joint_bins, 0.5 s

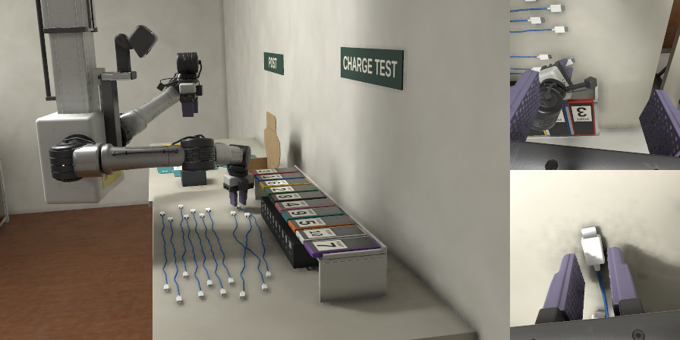R joints 91 -3 -103 76 -81 73 -45, 496 139 29, -6 9 -99, 84 54 0, 25. L joints 122 51 -79 124 128 -106 81, 330 207 347, 0 0 -100, 0 100 0, 94. Torso joints 259. Base. Camera 685 -1866 613, -6 97 -23, 100 5 -3

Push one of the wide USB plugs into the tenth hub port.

125 128 126 127 126 125 127 0 128 128 128 128 128 128 128 255 128 128 128 128
